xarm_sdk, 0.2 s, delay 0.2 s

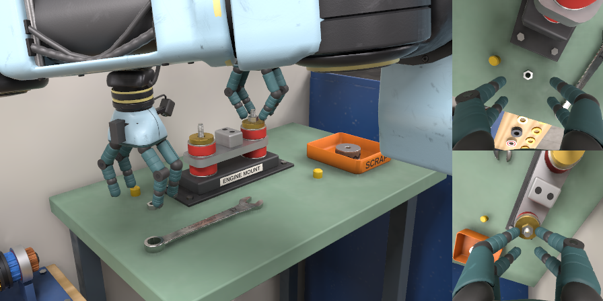R 502 -80 113, 0 0 -100, 90 43 0, 22, tips 18 -19 131, 19 19 131, -19 19 131, -19 -19 131. L 482 182 41, 0 -1 -100, -93 -36 0, 66, tips 18 42 130, 19 -41 131, -19 -41 131, -19 41 131. Base. Camera -119 495 346, 73 -59 -35, -64 -77 -4
right.set_servo_cartesian([501.8, -79.9, 112.9, -179.8, -0.1, 115.4])
right.set_gripper_position(167)
right.move_thumb(18.2, -19.0, 130.8)
right.move_index(18.6, 19.2, 130.8)
right.move_middle(-18.6, 18.8, 130.6)
right.move_ring(-18.6, -19.0, 130.7)
left.set_servo_cartesian([482.5, 181.8, 41.3, -179.9, -0.4, -68.9])
left.set_gripper_position(504)
left.move_thumb(18.3, 41.6, 130.4)
left.move_index(18.6, -40.9, 130.7)
left.move_middle(-18.6, -41.2, 130.7)
left.move_ring(-18.6, 41.3, 130.7)
base.move(0.0, 0.0, 0.0)

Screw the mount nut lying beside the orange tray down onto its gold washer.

right.set_servo_cartesian([499.4, -80.6, 112.0, -180.0, -0.2, 108.6])
right.set_gripper_position(94)
right.move_thumb(18.2, -13.4, 130.8)
right.move_index(18.6, 13.8, 130.8)
right.move_middle(-18.6, 13.7, 130.6)
right.move_ring(-18.6, -13.9, 130.6)
left.set_servo_cartesian([482.4, 182.0, 41.2, -179.9, -0.3, -68.9])
left.set_gripper_position(508)
left.move_thumb(18.8, 42.0, 130.4)
left.move_index(18.6, -41.0, 130.7)
left.move_middle(-18.6, -41.9, 130.7)
left.move_ring(-18.6, 42.4, 130.7)
base.move(-0.1, 0.0, 0.0)
